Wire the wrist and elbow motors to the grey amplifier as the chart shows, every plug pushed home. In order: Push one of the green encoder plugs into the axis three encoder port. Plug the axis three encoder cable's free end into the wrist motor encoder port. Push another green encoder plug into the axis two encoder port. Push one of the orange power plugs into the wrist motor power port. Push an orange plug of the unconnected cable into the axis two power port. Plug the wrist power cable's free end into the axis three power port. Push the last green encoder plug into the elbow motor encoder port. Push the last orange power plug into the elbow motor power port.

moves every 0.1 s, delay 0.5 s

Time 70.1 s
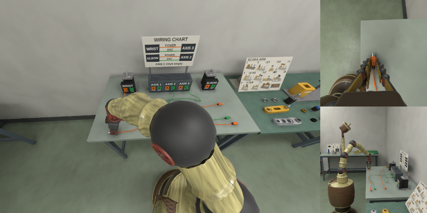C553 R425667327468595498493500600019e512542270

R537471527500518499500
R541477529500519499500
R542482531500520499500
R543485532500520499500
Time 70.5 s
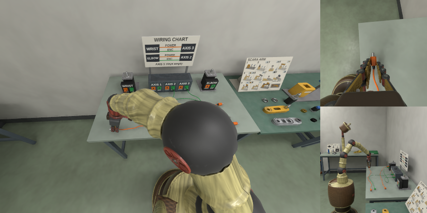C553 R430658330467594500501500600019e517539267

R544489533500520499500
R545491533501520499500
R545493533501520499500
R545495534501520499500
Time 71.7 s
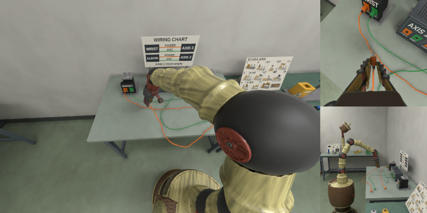C553 R483642371479595524577501564019e536533266

R533512534501517499500
R528513531501516499500
R522513526501514499500
R516512521501511500500
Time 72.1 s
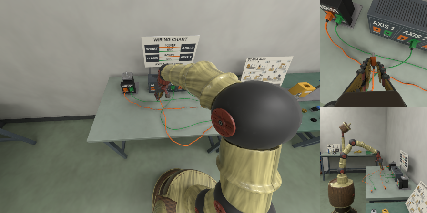C553 R501645387487595529592501540019e538535274

R510508515501507500500
R506505509501504500500
hold
R501499500500501500500
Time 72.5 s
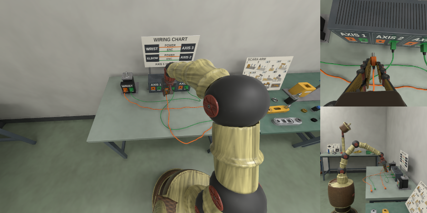C553 R514651402495595531599500516019e539540285

hold
hold
hold
hold
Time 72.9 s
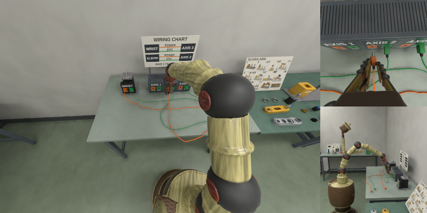C553 R518655407498595532600500506019e539544291

R499498501
R498498504
R498498506501501500500
R499499506
R499498506
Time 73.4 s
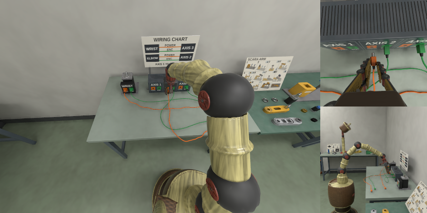C553 R518655408498595532600500506019e539544292

R500498506
R501499505
R501501504
R500500505
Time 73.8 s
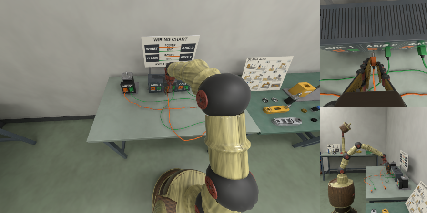C553 R517655410498595532600500505019e538545293

R500497506
R500497505
hold
hold
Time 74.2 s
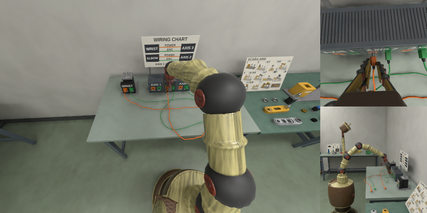C553 R517656413498595532600500505019e538547295

R501497500
R501497501
R500498505
R500498509502500500500
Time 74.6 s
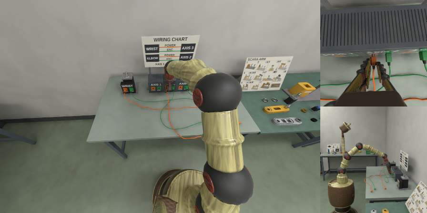C553 R517656415498595532600500505019e538548298

R500499512
R500499514
R500499511
hold
hold
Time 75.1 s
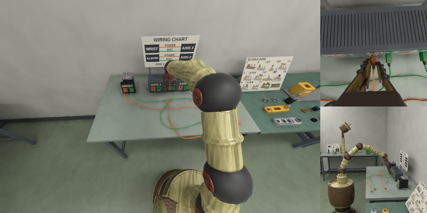C553 R517656416498595532600500505019e538549299

R500498504
R501498499502500500500
R501498497
R501497496
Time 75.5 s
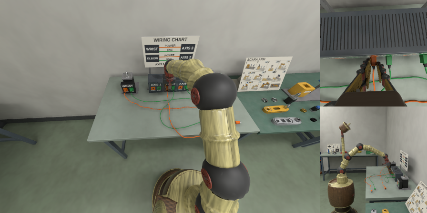C552 R517656418498595531600500506019e537551302

hold
hold
R501497496500501500523
hold
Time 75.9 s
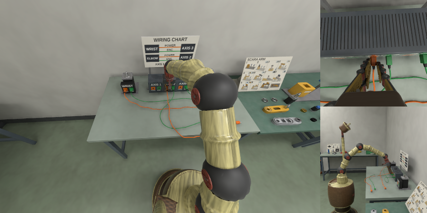C553 R517656417498595532600500506019e537550300

hold
hold
hold
hold
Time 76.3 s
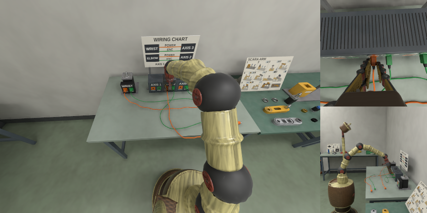C553 R517656416498595533600500506019e538549298

hold
hold
hold
hold
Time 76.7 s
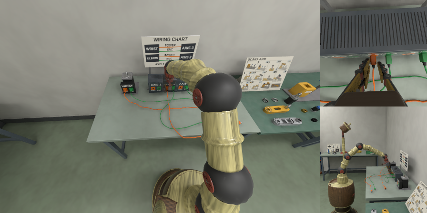C553 R517655415499595533600500505029e538548297

hold
R501495497
R501490495
R502482490500501500500
R505475485500504500500
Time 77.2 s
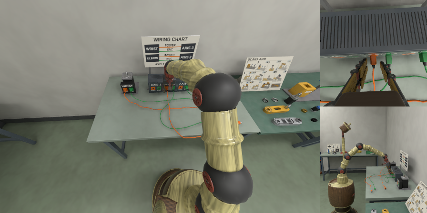C553 R517656416499595532600500505042e538549298

R512468481500508500500
R520466478500512500500
R531469476500516500500
R540474476499518500500
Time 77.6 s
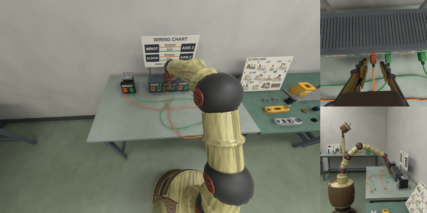C553 R517653414499595532600500505042e538548296

R546480478499519500500
R550485479499520500500
R552489480500520500500
R553492480500520499500
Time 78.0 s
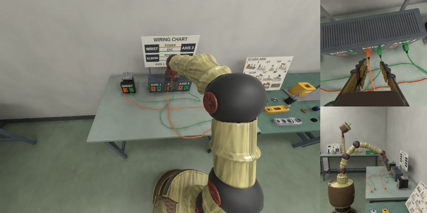C553 R523641406503594533600500491042e540541287

R553495480499520499500
R554497481499520499500
R554499483500520499500
R554501483500520499500
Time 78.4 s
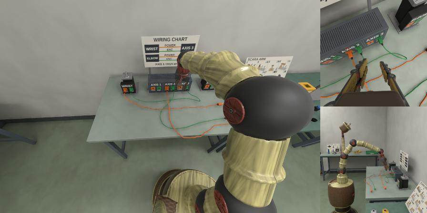C553 R543634397511595530593501463042e545536278

R554502482499519500500
R555502483499519500500
R555503483500520499500
R554505484500520499500
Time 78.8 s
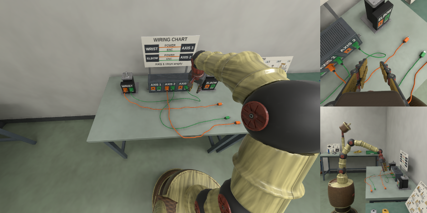C553 R565632390520595526579500438042e550533272

R552507484500519499500
R550508485500518499500
R544508486500517499500
R539509487500515499500
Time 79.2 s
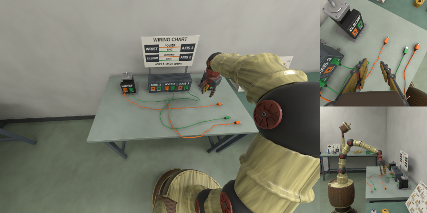C553 R588633383525595519558501418042e555533271

R533509489500512499500
R527508491500510499500
R519506493500507499500
R511503495500505499500
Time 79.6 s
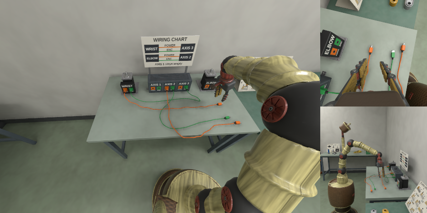C553 R609637377530595511533501406042e561535273

R505500497
hold
R500499499
hold
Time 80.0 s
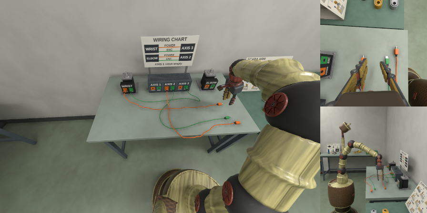C553 R622641373532595506516500401042e566537276

hold
hold
hold
R499499499
hold
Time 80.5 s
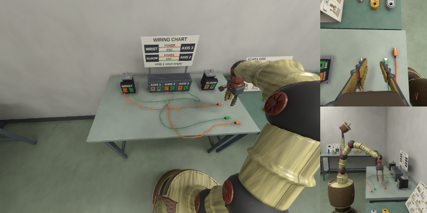C553 R624642372533594505513500401042e567537277

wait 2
R498505506
R494513514
R489524524499499501500
R487530530
R489533527
